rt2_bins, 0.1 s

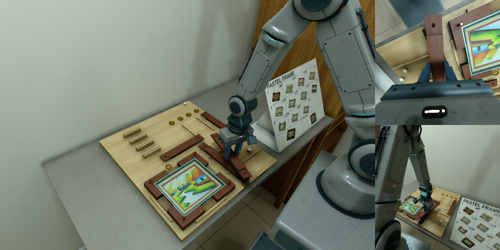R 414 18 89, 0 0 -100, 41 91 0, 33. Base. Camera 140 612 731, 49 -60 -63, -75 -66 4

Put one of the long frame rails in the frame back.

0 126 138 130 127 128 113 255 128 128 128
